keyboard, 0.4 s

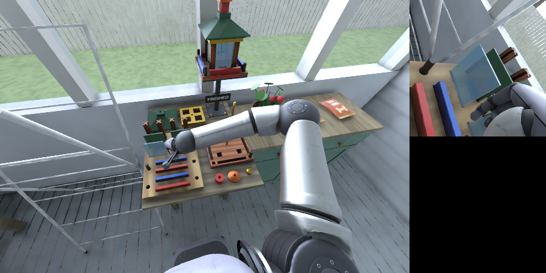R -133 540 334, -4 100 -3, -66 0 75, 14, tips 12 21 105, 13 58 105, 5 36 62, -8 34 56. Base. Head -15 51. Camera 1441, 0 78 63, 100 0 0

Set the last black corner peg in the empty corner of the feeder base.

> a81 f7 s13 i1 l1 x1
